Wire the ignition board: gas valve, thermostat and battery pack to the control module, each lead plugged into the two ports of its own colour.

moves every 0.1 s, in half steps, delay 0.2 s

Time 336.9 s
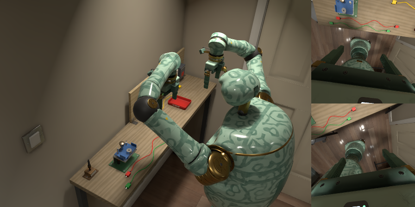C536 R576692563500600500559500581110e632669596 L518696521499600501559500581110e496652453

hold
R501496499 L501496499
R501488499e504484496 L501488499e503488497
R501476499e510470493 L501476499e507476496
R503466497e511460492 L503466497e510464496
R503458497e510454490 L503458497e511456495
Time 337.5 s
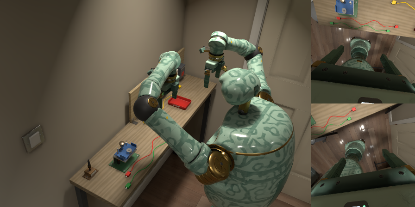C536 R575690563500600500559500581110e632667596 L518694521499600501559500581110e496651453

R501450499501500501500e509446489 L501450499501500501500e516450493
R501446499e509446489 L501446499e516452496
R501452499e507450490 L501452499e516454496
R500458500e506456492 L500458500e510460499
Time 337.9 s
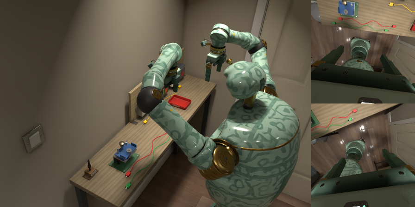C536 R576680562499600501559500581110e634657594 L518684521499600501559500581110e499642451

R500464500e506458494 L500462500e509460497
R500458500e507454493 L500458500e509458497
R501458499e504454493 L501458499e511456497
R501458499e504456493 L501458499e509460497
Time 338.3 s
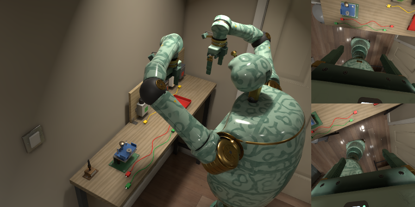C536 R576671562499600501559500581110e636647592 L518675521499600501559500581110e502632451

R500460500e503458494 L500460500e507462499
R500462500e504458496 L500464500e507460499
R500458500e503454494 L500458500e507458499
R501456499e503454494 L500456500e507458499
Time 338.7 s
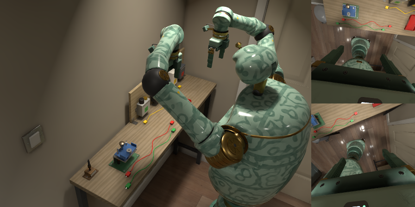C536 R576661562499600501559500581110e637637590 L518666521499600501559500581110e504623450

R501458499e503456494 L500458500e507456499
R500458500e503454494 L500458500e507458499
R500458500e503454494 L500458500e506460500
R500460500e503456494 L499460499e506460500
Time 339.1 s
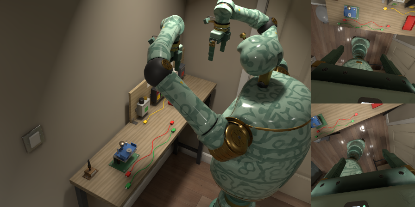C536 R576652562499600501559500581110e638627589 L518656521499600501559500581110e506614450

R500462500e501458496 L499462499e506460500
R500462500500500500500e501458496 L501462499499500499500e503462500
R500464500e503458497 L501464499e501462501
R500472500e503464500 L500472500e499466499
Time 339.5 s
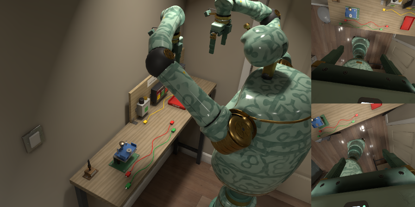C536 R576644563499600501559500581110e638617588 L518648521499600501559500581110e507605450

R500484500e501478499 L500484500e499478499
R500492500
L500498500
hold
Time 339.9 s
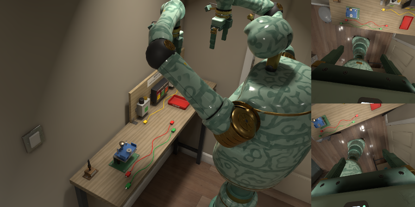C536 R576639563499600501559500581110e639610588 L518643521499600500559500581110e507598450

hold
hold
hold
L500504500500502500500
L497514503500504500500
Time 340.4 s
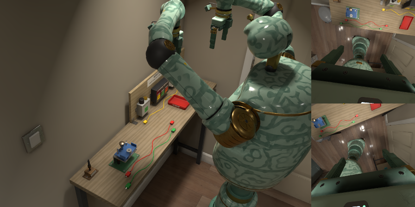C536 R576638563499600501559500581110e639610588 L518643521500600500559500581110e507598450

L494524503500506500500e483524505
L493534504500508500500e477536505
L493546507503512500500e473546507
L493556507503514500500e470556507
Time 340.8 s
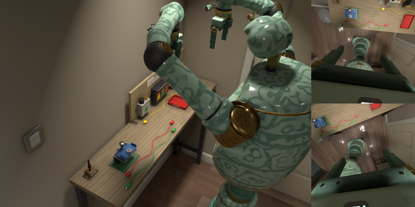C536 R576638563499600501559500581110e639610588 L517647522500600500562500579110e505601451

L494562508503514500500e470564509
L493568510506516500500e469576508
L494574511507516499500e469586502
L496580510510516499500e470596498
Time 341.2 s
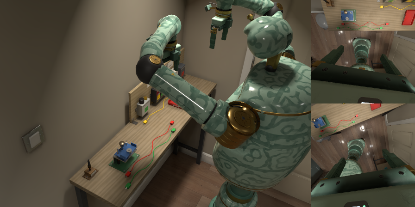C536 R576638563499600501559500581110e639610588 L515660524500600502570499572110e499613453

L496582510513514499500e475604497
L496580510516512499500e480610488
L496582507518510499500e486614480
L493582504520506500500e495620474
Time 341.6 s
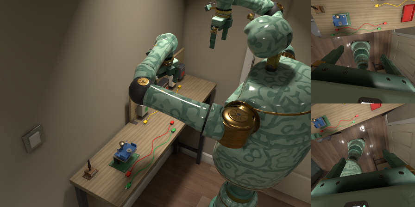C536 R576638563499600501559500581110e639609588 L514678526501599510577493563110e493633453

L490578501521502502500e505622470
L487576496520496503500e513620462
L483576488518492505500e522616457
L478572480518488507500e531612448
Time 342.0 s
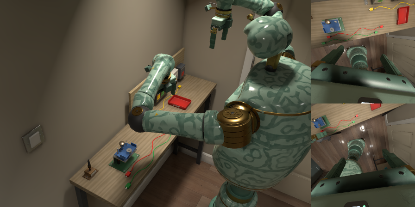C536 R576638563499600500559500581110e639610588 L512695527502597524580484558110e492659448

L472570471517486509500e538604441
L468568461513482510500e544594439
L465564453508480511500e548586437
L466560444507478513500e552576436
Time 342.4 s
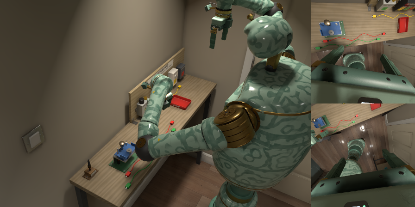C536 R576638563499600500559500581110e639610588 L506711522494593536575480563110e498683437

L464556437504478516500e553564434
L466550433501478516500e553554437
L469544430498478516500e552544442
L473538429495480515500e548534446
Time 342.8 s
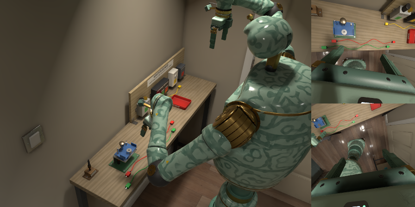C536 R576638563499600500559500581110e639610588 L499724509479590538566485574110e509700422

L476532432494484514500e543526450
L480526439494486511500e539520457
L484520446494486511500e533514465
L487514455494488511500e527510474
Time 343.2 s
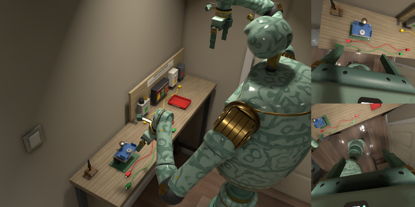C536 R576638563499600500559500581110e639610588 L493732494465588532556493582110e520708410

L492510466496492507500e520508481
L495506477497496503500e513504488
hold
L500500497499500501500
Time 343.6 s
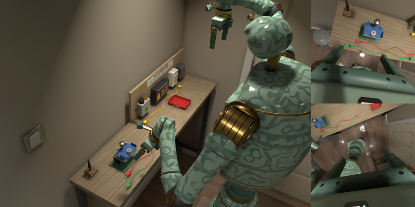C536 R576638563499600501559500581110e639610588 L490735485457587526550499586110e526710403

L500500500
hold
hold
R499500499
R499502496497500500500
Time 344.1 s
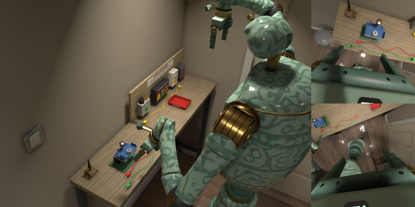C536 R576638563499600501559500581110e639610588 L490736484457587525550500587110e526710403

R496504490494502500500
R490506484491502503500
R486510477489502503500
R484512469483506503500e489512505
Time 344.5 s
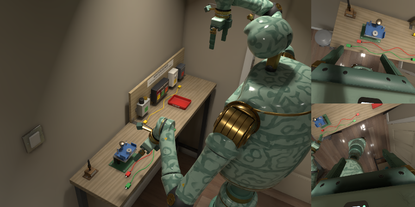C536 R575639561499600498560502580110e638610588 L490736484457587525550500587110e526710403

R478514460479508504500e487514507
R477512453473508504500e484522510
R476512443467512504500e483528511
R476508435463516502500
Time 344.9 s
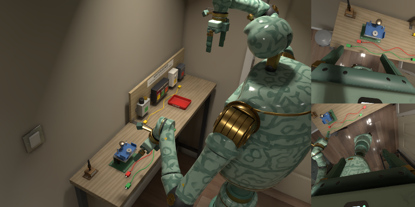C536 R571642554496599484563515577110e636613589 L490736484457587525550500587110e526710403

R476502426455518499500
R475494419448522495500
R476484415441526490500
R477470413435530485500
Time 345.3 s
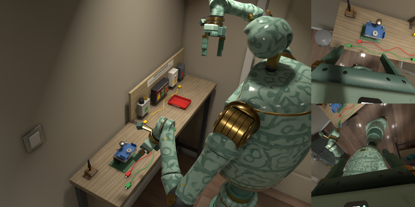C536 R565643539493590456571535561110e631620592 L490736484457587525550500587110e526710403

R479454415427532476500
R479436423420534466500e483562508
R477420439413534456500e486570508
R474408459408534445500e490578504
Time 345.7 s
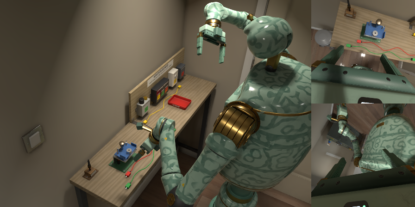C536 R560636521490559420587544522110e627630594 L490736484457587525550500587110e526710403

R469398485404530435500e492576500
R463396513398524426500e500580497
R455402546393518417500e504584493
R448414578388510410500e509586489
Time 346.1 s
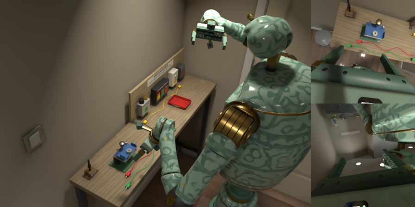C536 R554615514482502402598500482110e624645595 L490736484457587525550500587110e526710403

R440438608384502406500e513586485
R434468630379496406500e520586481
R428506633383494410500e523576478
R423544613401502420500e520558481
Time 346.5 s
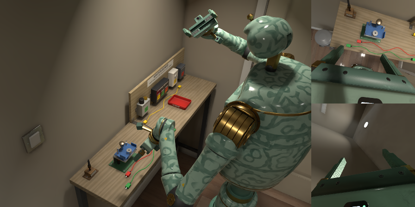C536 R542599533458447426571430509110e626662593 L490736484457587525550500587110e526710403

R422576581428512428500
R427604551448514428500
R440624530455510427500e512524489
R457642516460506424500e512526489
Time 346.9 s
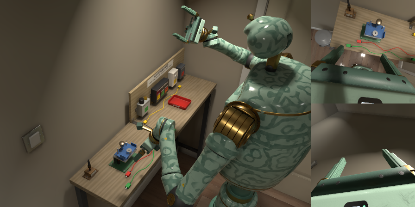C536 R526610555422447466526424559110e630674589 L490736484457587525550500587110e526710403

R472658511462506426500e512534483
R483668522459514429500e512546475
R495674535457524433500e512556466
R511674543457532438500e515562461
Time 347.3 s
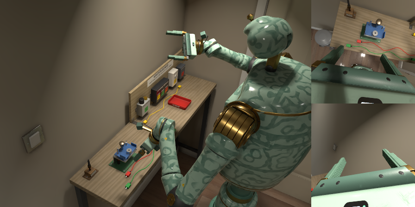C536 R516642559402488481492441581110e633680587 L490736484457587525550500587110e526710403

R528668543460536444500e519560456
R540660539463538447500e521554455
R553650532466540450500e522548454
R563638528468540453500e522544454
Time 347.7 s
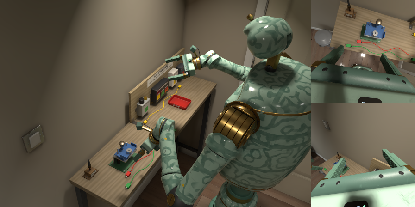C536 R519680568405530501493475597110e637693578 L490736484457587525550500587110e526711403

R570624524474538456500e522538457
R572612520478536460500e522532459
R572598514482536464500e522528459
R572584511485532467500e520524464
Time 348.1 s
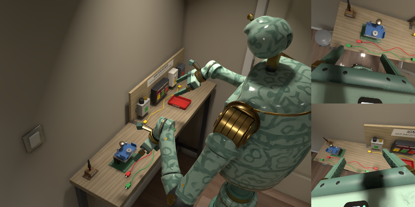C536 R533709573423562515516497599110e642702568 L490736484457587525550500587110e526710403

R566570508489528472500e519520468
R562560507491526476500e516516471
R554548504493522479500e513512476
R544536502495518483500e510510482
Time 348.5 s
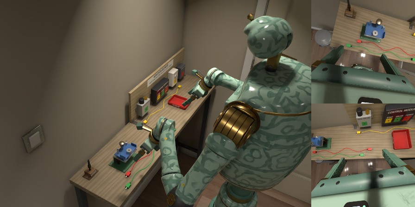C536 R548727575443579522538502593110e648708560 L490736484457587525550500587110e526710403

R532526502496512487500e506506486
R521516502497508491500
R511508500
R504502499501502499500
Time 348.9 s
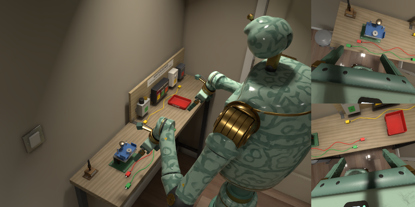C536 R557735576455586524549501587110e650710556 L490736484457587525550500587110e526710403

hold
hold
hold
B502496500
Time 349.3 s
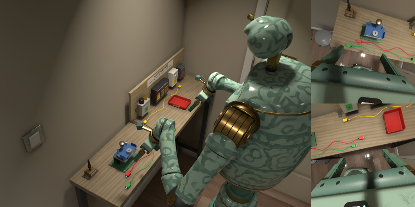C536 R558736576457587525550500587110e651710555 L490736484457587525550500587110e526710403

B506488499
R501500504 B512478497
B517468496
B521460495
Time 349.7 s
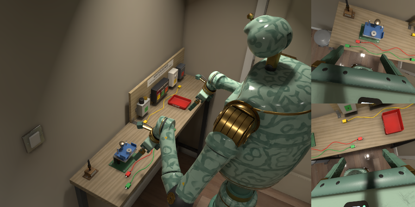C536 R559735579457586526550499587110e651710557 L491736487457587525550500586110e527710405

B524453494
B527448494
B529444494
B530442493
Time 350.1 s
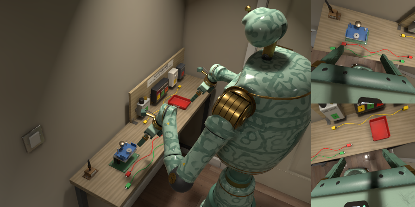C536 R564735601457586526552500586110e656710575 L494736510457587526552500586110e529710425

B530442493
B529443493
B527447494
B525452494
